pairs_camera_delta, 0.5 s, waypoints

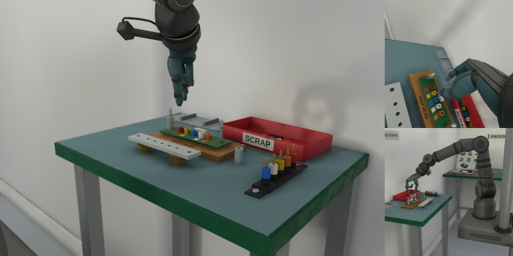R -20 -59 628, 0 95 32, 21 -31 93, 14, tips 13 21 105, 13 58 105, 5 36 61. Base. Camera 206, 0 -96 -27

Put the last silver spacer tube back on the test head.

position x=+84 y=+44 z=-78 rotation rx=-2.5 ry=-0.1 rz=+0.2 thumb thumb_x=+0 thumb_y=+0 thumb_z=+0 index index_x=+0 index_y=+0 index_z=+0 middle middle_x=+0 middle_y=+1 middle_z=+1 | base forward=+0 left=+0 turn_left=+0.0
